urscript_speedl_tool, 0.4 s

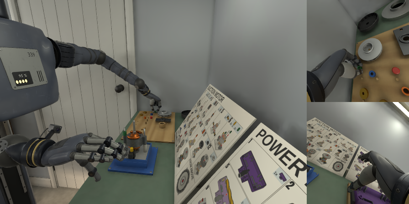R -110 246 313, 77 64 2, 64 -76 -11, 96, tips 15 -12 123, 21 106 124, 4 106 125, -13 107 122, -28 104 102. L 11 356 1012, 0 100 0, -96 0 -28, 6, tips 15 -36 126, 24 -56 126, 7 -58 126, -10 -40 66, -22 -39 60. Base. Camera 372, 0 28 96, 100 1 0

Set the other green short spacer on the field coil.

speedl(in_tool([0.000, 0.000, 0.000, 0.00, 0.00, 0.00]), a=5) # right
rq_move(0) # right
set_thumb([0.000, 0.000, 0.000]) # right
set_index([0.000, 0.000, 0.000]) # right
set_middle([0.000, 0.000, 0.000]) # right
set_ring([0.000, 0.000, 0.000]) # right
set_little([0.000, 0.000, 0.000]) # right
speedl(in_tool([0.011, 0.006, -0.055, 0.00, 0.00, 0.04]), a=5) # left
rq_move(255) # left
set_thumb([0.002, -0.034, -0.010]) # left
set_index([-0.004, 0.013, -0.004]) # left
set_middle([-0.002, 0.014, -0.004]) # left
set_ring([0.000, 0.000, -0.007]) # left
set_little([0.002, 0.000, -0.008]) # left
set_base([0.000, 0.000, 0.000])
